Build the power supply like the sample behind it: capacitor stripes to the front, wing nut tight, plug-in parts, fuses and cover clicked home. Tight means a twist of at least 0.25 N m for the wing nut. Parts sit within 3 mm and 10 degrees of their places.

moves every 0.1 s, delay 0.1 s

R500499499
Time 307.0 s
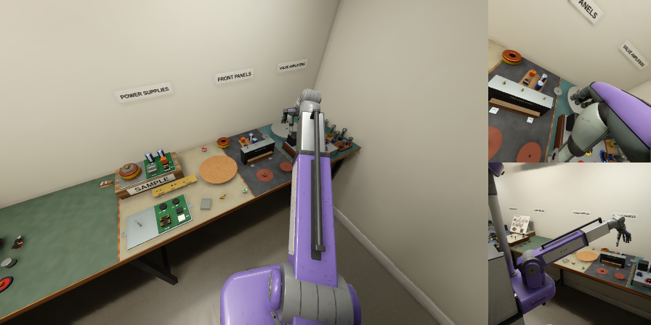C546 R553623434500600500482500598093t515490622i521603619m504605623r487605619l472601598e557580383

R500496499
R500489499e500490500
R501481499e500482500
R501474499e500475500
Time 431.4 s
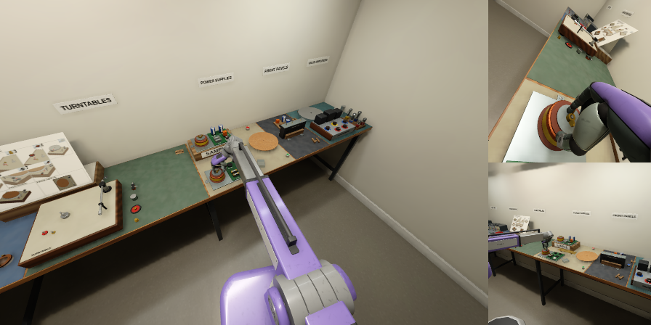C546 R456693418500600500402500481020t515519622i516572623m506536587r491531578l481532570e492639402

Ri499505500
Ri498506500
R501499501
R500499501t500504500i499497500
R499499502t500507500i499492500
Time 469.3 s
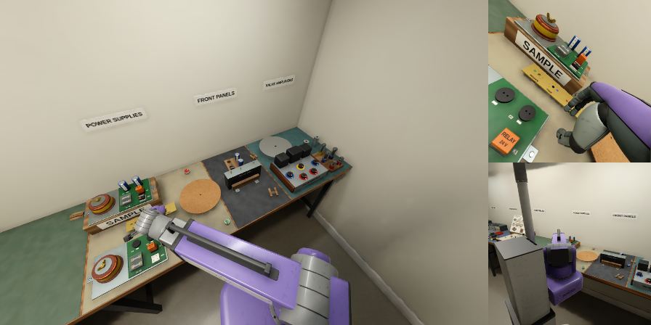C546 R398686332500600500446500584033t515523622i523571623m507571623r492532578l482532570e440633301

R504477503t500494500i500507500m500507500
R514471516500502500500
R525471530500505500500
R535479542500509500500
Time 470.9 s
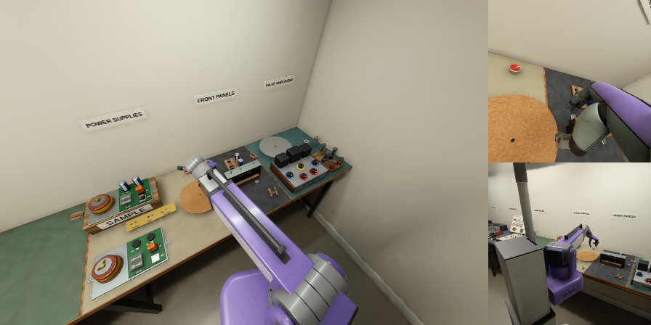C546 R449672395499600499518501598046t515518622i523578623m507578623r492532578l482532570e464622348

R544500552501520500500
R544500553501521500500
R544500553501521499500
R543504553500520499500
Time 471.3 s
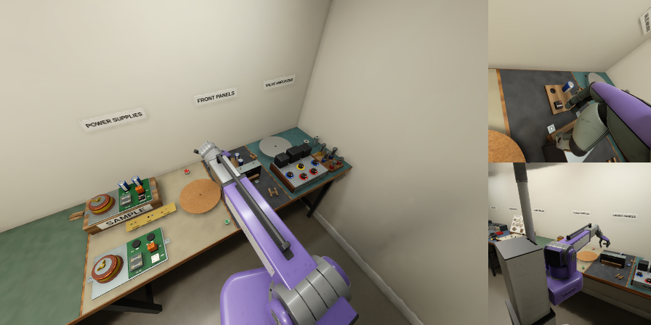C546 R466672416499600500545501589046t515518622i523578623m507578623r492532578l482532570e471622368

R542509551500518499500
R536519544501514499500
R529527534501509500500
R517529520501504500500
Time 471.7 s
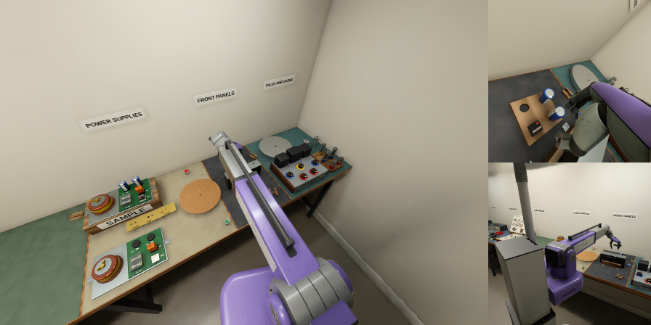C546 R482676436500600499565501576046t515518622i523578623m507578623r492532578l482532570e478625390

R508525508
R501513501
R501504499
R501499499
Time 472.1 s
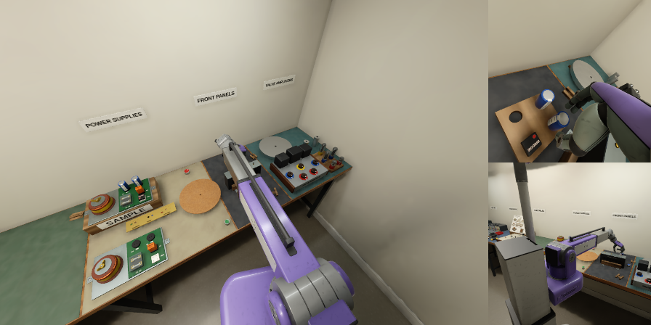C546 R487686441500600500568500574046t515518622i523578623m507578623r492532578l482532570e480634395

hold
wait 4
R501499498
hold
hold
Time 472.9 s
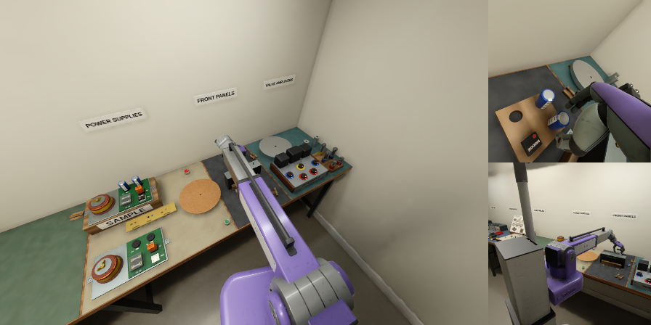C546 R487686441500600500568500574046t515518622i523578623m507578623r492532578l482532570e480634395

hold
R505504502
R509509504
R511515505
R511518505
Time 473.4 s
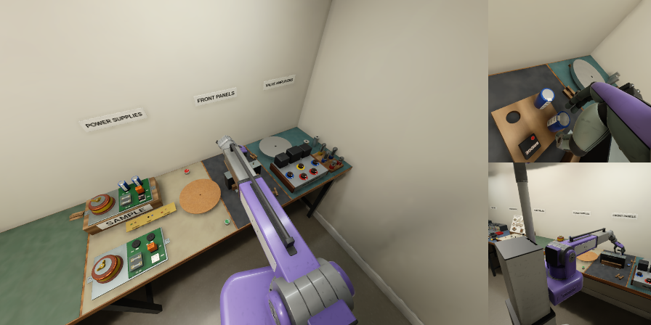C546 R489689442500600500568500574046t515518622i523578623m507578623r492532578l482532570e482635396

R508517503
R504513501
hold
R501502499
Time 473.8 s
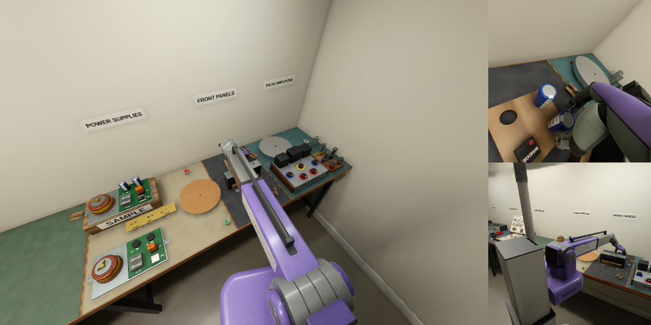C546 R491695444500600500568500574046t515518622i523578623m507578623r492532578l482532570e484641397

hold
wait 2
R501499500500501500500t500504500i500497500m500497500
Rt500506500i500495500m500495500
hold
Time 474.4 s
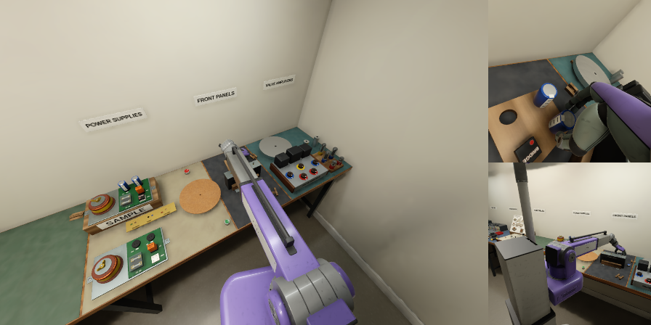C546 R491696444500600500568500573043t515519622i523577623m507577623r492532578l482532570e484642397

Rt500504500i500496500m500496500
Rt500503500i500497500m500496500
Rt500503500i500497500m500496500
Rt500504500i500497500m500496500
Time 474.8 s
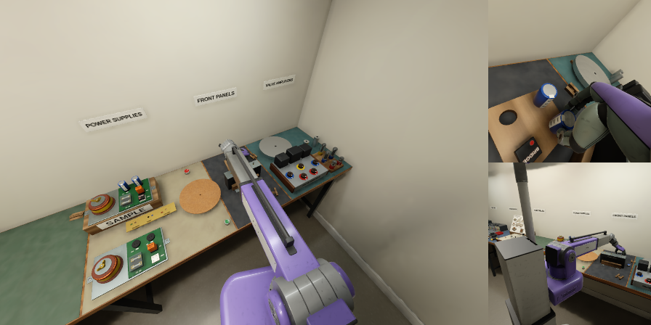C546 R491696444500600500568500573033t515524622i523572623m507571623r492532578l482532570e484642398

Rt500499500i500497500m499500500
Ri500497500m500501500
Rt500506498i500499500m500497499l501500500
Rt501513497i500498500m500494499r500499496l501499497
Rt501511498i500499500m500495499l502499496
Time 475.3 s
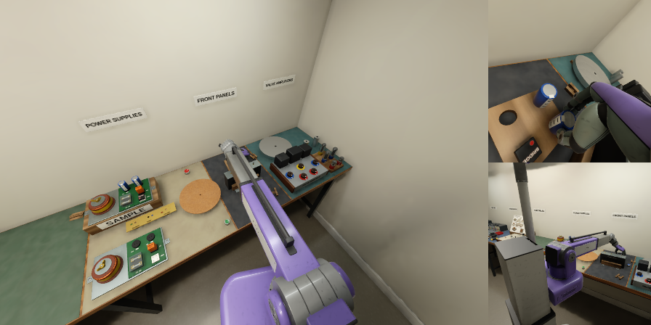C546 R491696444500600500568500573032t515524622i524569623m506571623r492532578l482532570e484642398

Rt501510498i499497500r500499496
Ri499495499m500494498r500499496l502500496
Rr500499496l501499496
R501493499t501512497i500494499m499492498r500499496
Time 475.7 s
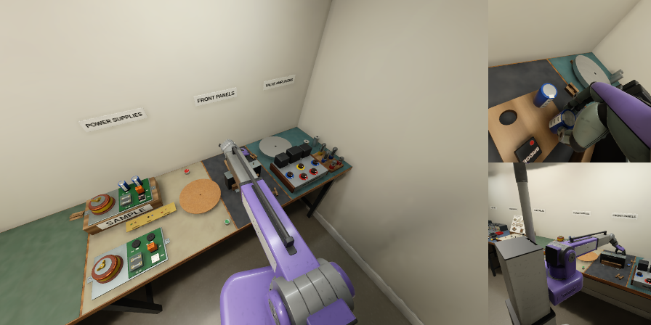C546 R491696444500600500568500573029t516526622i523570623m507570623r492531574l483531566e484642398

R501481499r500499496l501499496
R501466499500499500500r500499496l501500496
R501451499500497500500t501513497i499494499r500499496
R498441496500493500500t501515496i499493499m500492498r500499496
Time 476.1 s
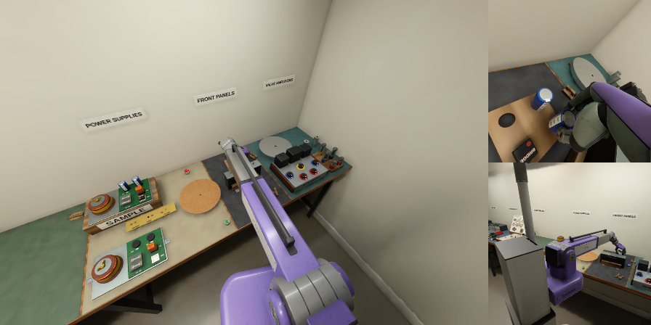C546 R491689444500600500568500573028t516526622i524570623m506569623r492529570l483530561e484636397

R492437490500488500500t501516495m500491497r500499496l500501498
R482444478500483500500r500500496
R471459464500479500500
R462476454500476501500i499492498r499500497
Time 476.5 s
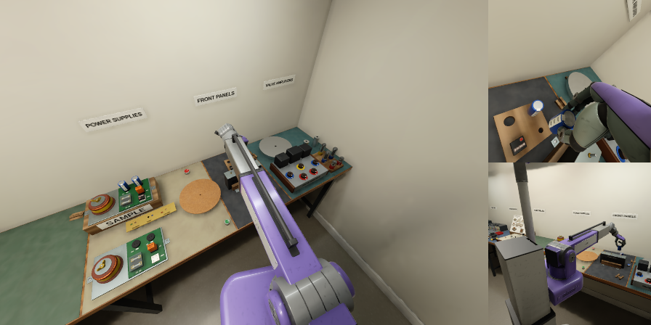C546 R487666440500600500556500583028t515527622i524570623m506569623r492528566l483531557e484616391

R458490450500474501500
R456497448500474501500
R456500448500474500500
R455500448500474500500
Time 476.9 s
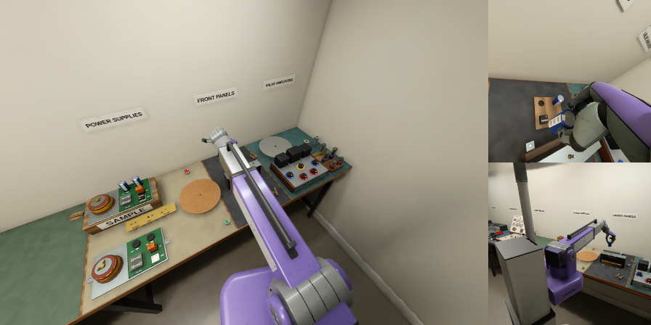C546 R471660421500600500524500597028t515527622i524569623m506569623r492528564l483531557e479612370

R455500448500474501500
R456500449499474501500
R456500448499474501500
R456500448499474501500
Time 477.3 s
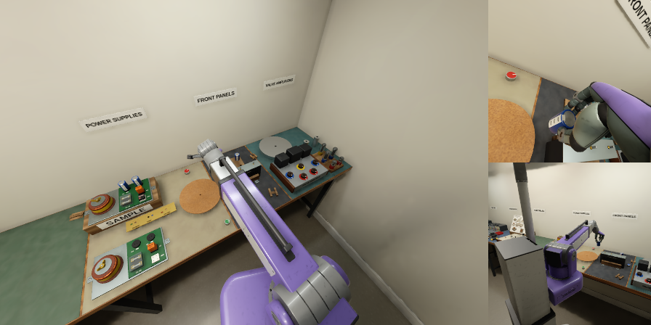C546 R452660400501600501488499599028t515527622i524569623m506569623r492528564l483531557e473612352

R456500449499474501500
R455500449499474501500
R454500448499474501500
R455500448499474501500
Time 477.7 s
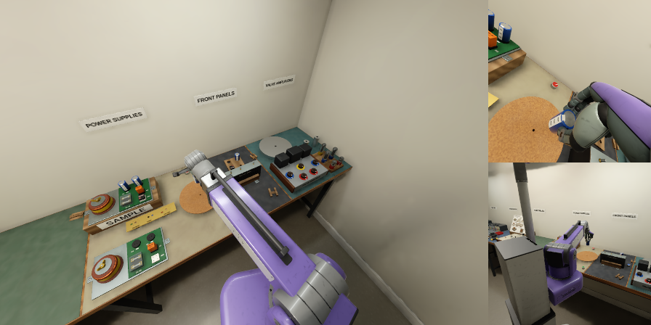C546 R434660379501600501454500589028t515527622i524569623m506569623r492528564l483531557e467612337

R455500448499473501500
R456500449499474501500
R455500448499474501500
R454500448499474501500
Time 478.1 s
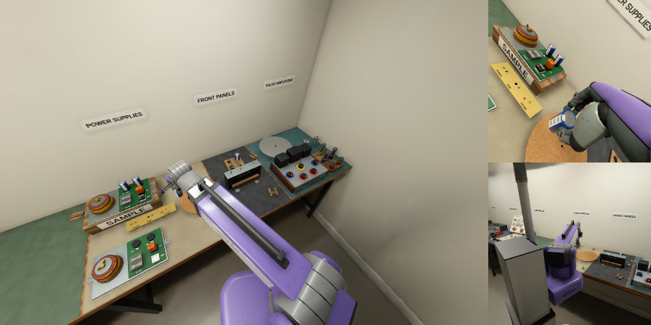C546 R416660358500600501425500566028t515527622i524569623m506569623r492528564l483531557e459612326

R454500448499473500500
R455502449499474500500
R455506449499474501500
R462520456499476501500
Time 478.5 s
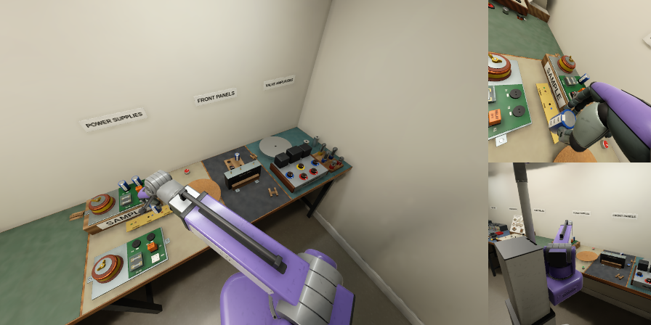C546 R397660337501600501406500535028t515527622i524569623m506569623r492528564l483531557e446612317

R471539467499479501500
R483552480499484500500
R492556491499489500500
R499550498499494501500
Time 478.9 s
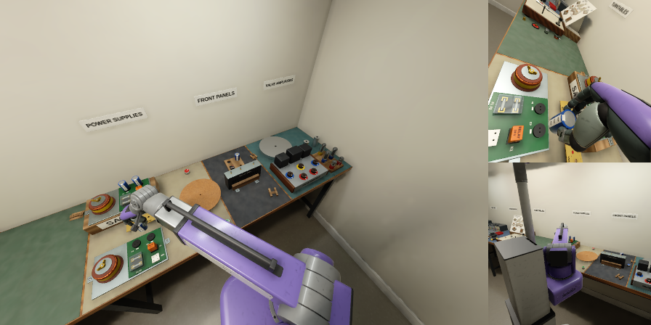C546 R385673323500600501400500506028t515527622i524569623m506569623r492528564l483531557e436623313

R501537501
R501522500
R501509500
hold
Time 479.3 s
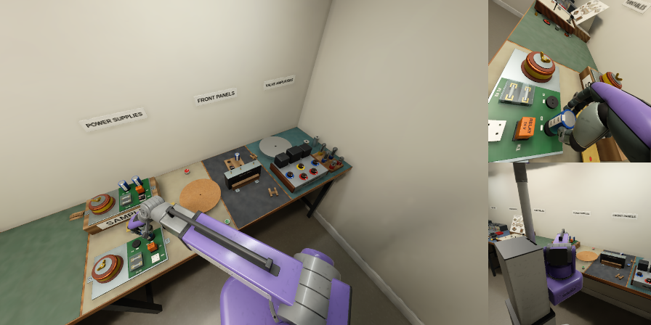C546 R385689323500600500400500501028t515527622i524569623m506569623r492528564l483531557e435636315

hold
hold
R501503501500498500500
R501506502500497500500
hold
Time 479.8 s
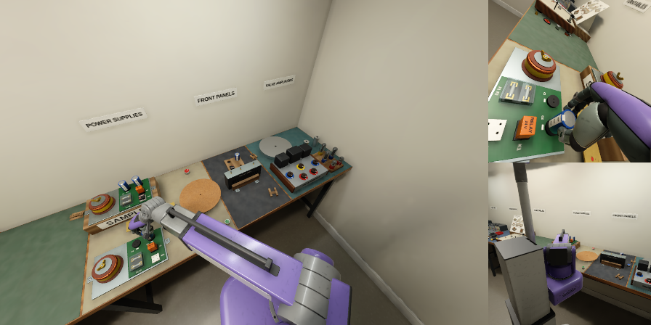C546 R385691323500600500400500500028t515527622i524569623m506569623r492528564l483531557e435637315

R501501501500499500500
hold
R501500500
hold
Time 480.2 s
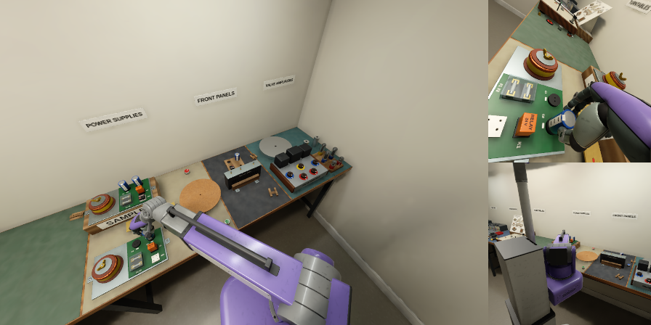C546 R384692323500600500400500498028t515526622i524569623m506569623r492528564l483531557e435638316

R501501500t502524492i498488498m500486495r500501499l501500501
R501504500t504535484i498482495m500481491
R501506500i498481495m500480491
R501507500t504536484
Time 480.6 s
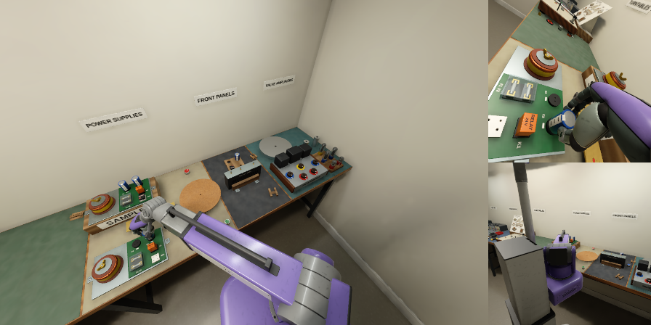C546 R384692323499600500400499498027t515527622i523569623m506568623r492529564l483531557e434638316

R501509500i497482495m498481492
R501511500
R501512501t504536483m498482493r500500498l501500500
R501513501
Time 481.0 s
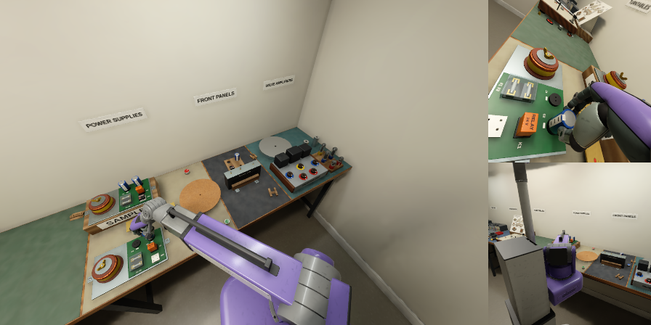C546 R384693323499600500400499498026t516527622i523568623m506568622r492529565l483531557e434639316

R501512501
R501514501
R501515501
R500500501500500500500
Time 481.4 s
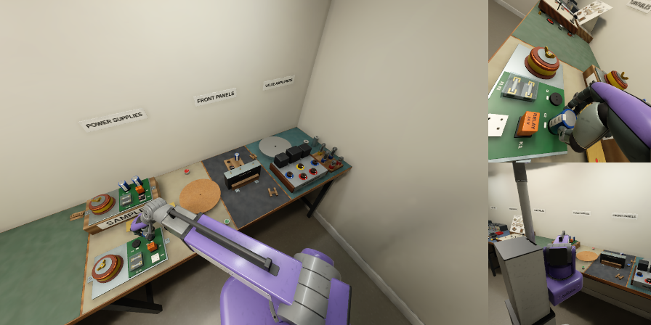C546 R384694324499600500400499498026t516527621i523569623m505568622r492529564l483531556e434641316

R500500501500500499500
R500501501
hold
hold
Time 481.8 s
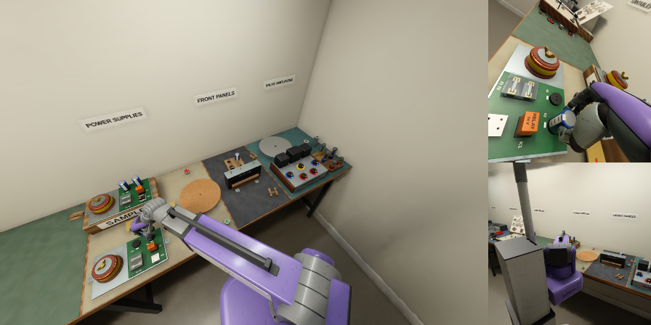C546 R384694323500600500400500498026t516527621i523569623m505568622r492529564l483531556e434640316

hold
R501499500
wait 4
R501501501t501519494i499491499m500491497r500500499
Rt500499500i500499500m500499500r500500499l500500499
Ri500501500m500501500r499500500l499500500
Rr499500500l500500501
Rt500500499i500501500m500501500r500500501l500500501
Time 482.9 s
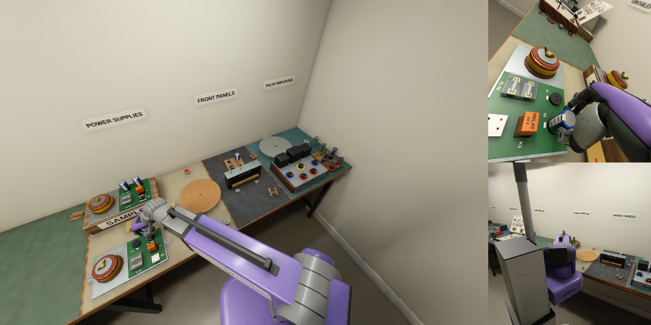C546 R384694323500600501400500498030t516525622i524570623m505569623r492529564l482531556e434640316

Ri500501500m500501500r501500500
R501500500t500496500i500505500m500505500r500500501l501500501
R501498500t499490500i500510500m500509500r500500503l500500506
R501488500i500508500m501507500r499501510l500499507
R502476502t499495500i500504500l500501507
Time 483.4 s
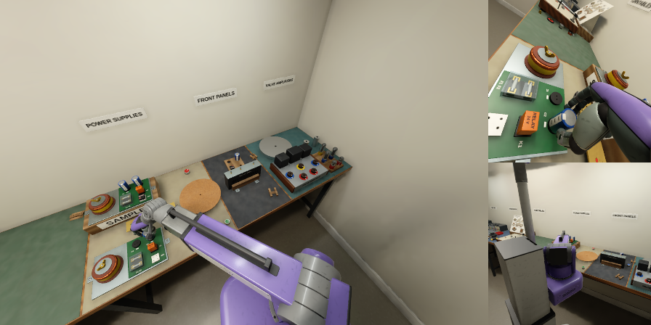C546 R385694323500600501400500498039t516521621i524576623m505574623r492529566l483531558e435640316

R509463510t499500501i500499500l500501504
R517458520500501500500r499502505l500502507
R528465534499504500500
R536476545499506500500l500501505
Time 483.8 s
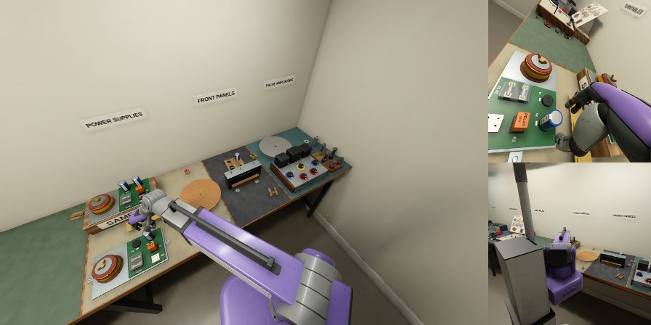C546 R388682327500600501400500498047t515516622i524579623m506578623r491530575l482531565e438630319

R541488552500508500500
R542495553500509500500
R544499554500510499500
R543500553501510499500
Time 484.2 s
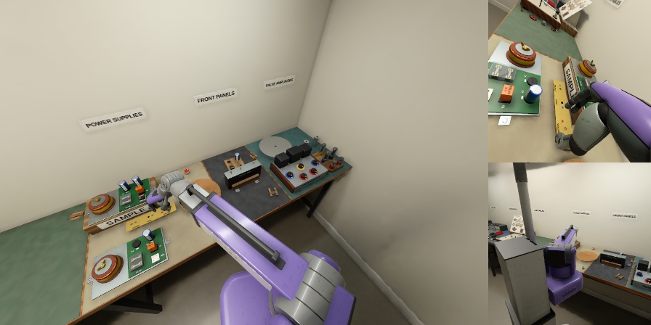C546 R403675347499600500400499508046t515517622i524578623m506578623r491531578l482532569e451624332

R543500554501511499500
R543500553501511500500
R543499554500511500500
R543499553500510500500
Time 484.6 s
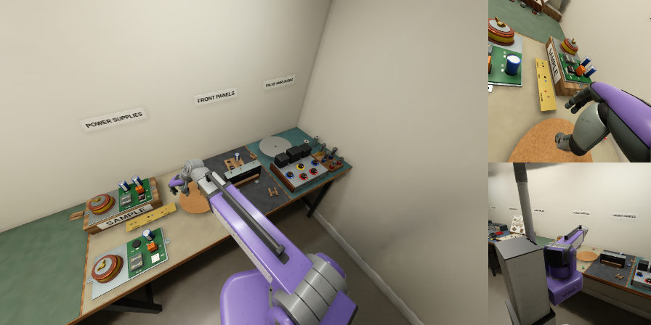C546 R420675368500600500403500523046t515517622i524578623m506578623r491531578l482532569e464624346

R543500553501510499500
R543500553501510499500
R543500554501510499500
R543499554501510500500
